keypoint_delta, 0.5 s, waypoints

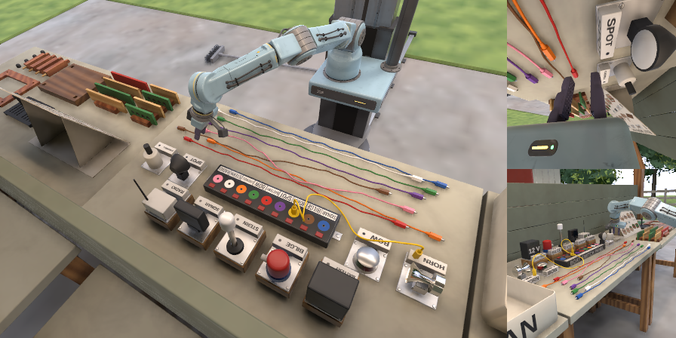R -244 661 699, -35 94 -1, -39 -15 -91, 26. Camera 768, -7 77 63, 100 9 0

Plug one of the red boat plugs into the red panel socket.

R441544548482481545482495543
